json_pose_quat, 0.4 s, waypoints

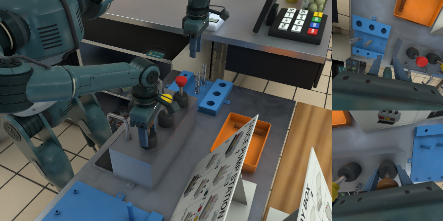R 455 -99 963, 1 -1 -100, 13 -99 1, 50. L 450 243 1061, 0 -1 -100, 3 -100 1, 34. Base. Camera 790 -630 1567, -36 69 -63, 89 45 -1
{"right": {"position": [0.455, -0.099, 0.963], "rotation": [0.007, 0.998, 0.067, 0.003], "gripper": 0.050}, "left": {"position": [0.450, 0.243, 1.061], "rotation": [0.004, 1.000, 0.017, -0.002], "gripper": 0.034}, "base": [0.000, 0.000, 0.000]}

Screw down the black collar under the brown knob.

{"right": {"position": [0.453, -0.100, 0.957], "rotation": [0.005, 0.927, -0.376, 0.007], "gripper": 0.040}, "left": {"position": [0.452, 0.244, 1.061], "rotation": [0.005, 1.000, 0.014, -0.002]}}
